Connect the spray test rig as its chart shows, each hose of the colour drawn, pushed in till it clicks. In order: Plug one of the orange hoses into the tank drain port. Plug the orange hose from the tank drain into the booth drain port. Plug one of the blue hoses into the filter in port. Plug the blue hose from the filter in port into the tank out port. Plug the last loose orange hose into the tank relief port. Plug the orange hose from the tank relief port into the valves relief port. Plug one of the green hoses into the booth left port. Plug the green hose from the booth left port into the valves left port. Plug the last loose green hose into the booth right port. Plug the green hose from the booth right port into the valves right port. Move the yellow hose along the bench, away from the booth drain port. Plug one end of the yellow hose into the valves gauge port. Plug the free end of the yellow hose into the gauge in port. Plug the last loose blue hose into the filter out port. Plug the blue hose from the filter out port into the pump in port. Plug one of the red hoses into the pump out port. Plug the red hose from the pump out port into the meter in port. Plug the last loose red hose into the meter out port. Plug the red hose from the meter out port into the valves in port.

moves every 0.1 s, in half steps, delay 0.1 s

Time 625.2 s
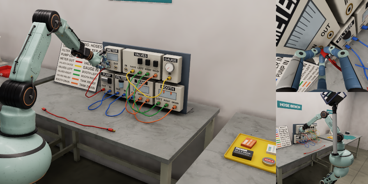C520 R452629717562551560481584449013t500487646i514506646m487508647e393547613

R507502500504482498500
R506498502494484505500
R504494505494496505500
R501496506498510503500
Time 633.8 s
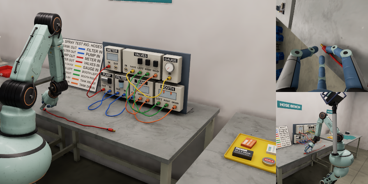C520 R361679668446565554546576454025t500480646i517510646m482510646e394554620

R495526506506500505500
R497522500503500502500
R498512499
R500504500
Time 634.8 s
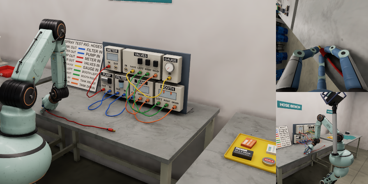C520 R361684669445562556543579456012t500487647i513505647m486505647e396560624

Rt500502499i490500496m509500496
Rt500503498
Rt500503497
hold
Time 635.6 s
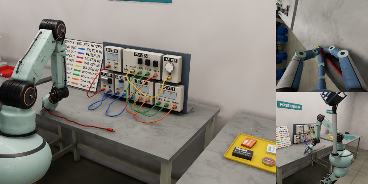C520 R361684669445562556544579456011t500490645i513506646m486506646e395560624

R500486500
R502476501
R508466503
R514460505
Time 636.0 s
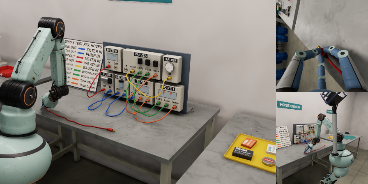C520 R361679670445562556543579456011t500490645i513506646m486506646e395555621

R515466506
R512478507
R508488503
hold
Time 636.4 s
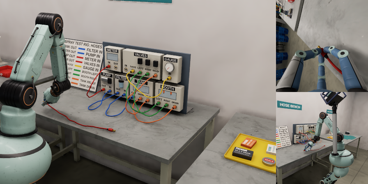C520 R364673671445562556544579456011t500490645i513506646m486506647e395551616

R500500500
hold
R502498501
R510490503500504500500
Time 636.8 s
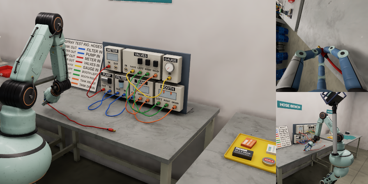C520 R364673671445562556544579456011t500490645i513506646m486506647e395551616

R524478505497512500500
R546460509497522500500
R564442516497530500500
R575432520496534502500
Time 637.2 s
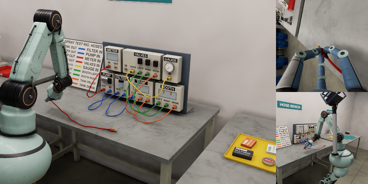C520 R373665673453562563536578449011t500490645i513506646m486506647e394544608

R581426522498536503500
R584426521500538503500
R583428520500538503500
R583426520501540506500
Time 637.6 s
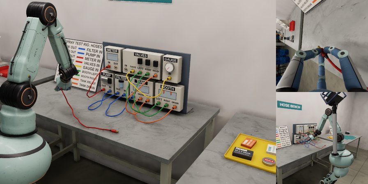C520 R392649678470562573518578441011t500490645i513506646m486506647e392536594

R581428522502540507500
R581428522505538506500
R583430520505538506500
R587432521506538509500
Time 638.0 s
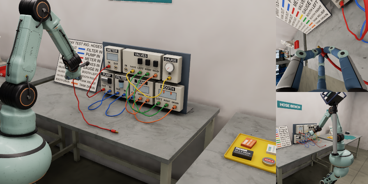C520 R411633682489558580496581441011t500490645i513506647m486506647e388531584

R589438522506538512500
R595446524506540512500
R597458524505540514500
R602476527504538515500
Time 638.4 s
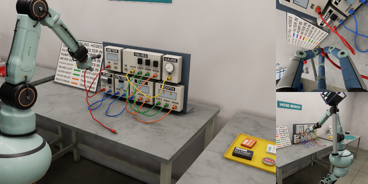C520 R431621687507555583472581449011t500490645i513506647m486506647e388531582

R607490528502538517500
R596506533502536517500
R581520536502532517500
R557532541502524517500
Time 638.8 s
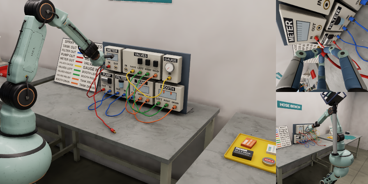C520 R453621694521555581449577461011t500490645i513506647m486507647e396535590

R537536541501516516500
R525532534499512512500
R516524525500510507500
R508514513
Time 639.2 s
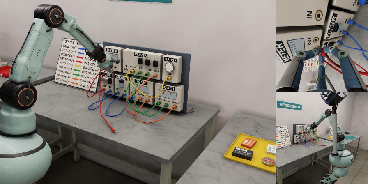C520 R459628701524557578438571466011t500490645i513506647m486507647e401541598

R502504504
hold
hold
R508502509499500502500
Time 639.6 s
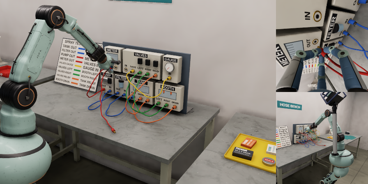C520 R459628701524557578438571467011t500490645i513506647m486507647e402541598

R515502519495502504500
R517502521
R515502519
R509504517
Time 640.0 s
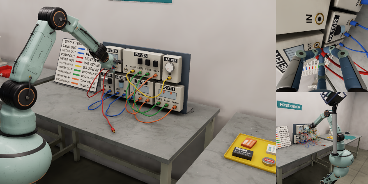C520 R463629705524559577437570466011t500490645i513506647m486507647e404544601

R504504518
R504500515500506500500
R504492511503510500500
R501492508507512498500
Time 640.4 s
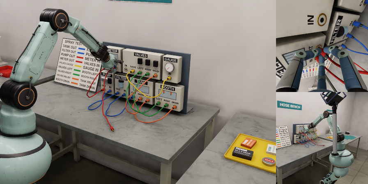C520 R464629708527559576436570469011t500490645i513506647m486507647e404545603

R498498506510512493500t500498502
R498502506512512491500
R503506502512506491500i489497495
R506506499513494490500
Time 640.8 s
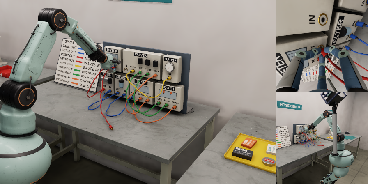C520 R464629709535551578437575479012t500488646i513507647m486508646e403545604

R509502502509484492500
R509498504499482502500
R509496504492490507500
R504498505495504504500
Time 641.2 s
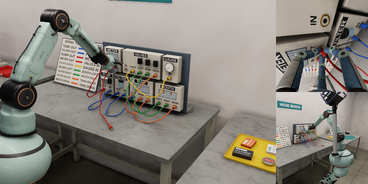C520 R465629709527551582440575473012t500488647i513507646m486508647e405546603

R499500502497510500500
R499500502
R500500503500502500500
hold
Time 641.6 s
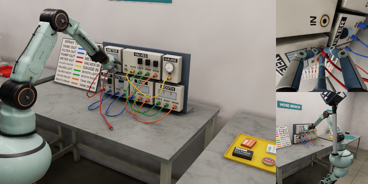C520 R465629709531552580439575475012t500488647i513507646m486508647e404545604

R500500500
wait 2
Ri495499498m505499498
Ri500500501m501500500
Rt500498500i502501500m498501500
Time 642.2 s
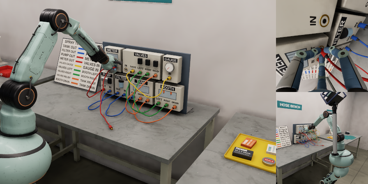C520 R464629709531552580439575475012t500488647i513506646m486508647e404545604

hold
Rt500498500
hold
R500500497500498500500
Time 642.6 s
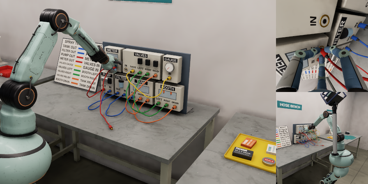C520 R465629709531552580439575475017t500486647i515507646m484509647e404545604

R496502492500496500500
R492504487498492499500m501499500
R489504484498490499500i499500500
R492504487500492500500
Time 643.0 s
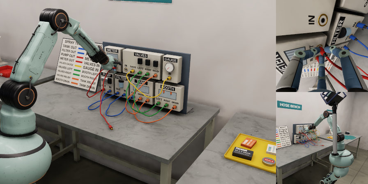C520 R463630707527552581441575471016t500486647i515507646m484508647e404545602

Rt500498500m502500500
hold
hold
Rt500505500i496498500m505498500
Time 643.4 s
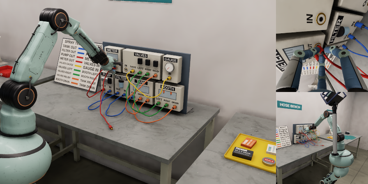C520 R463630706526552582441575471016t500484647i514507646m486508647e405544602

Rt500505500
Rt500505500i495498500m505497500
Rt500501500i495498500m501499499
Rt500502499i498500499m503498498
Rt500506497i493497496m508495495
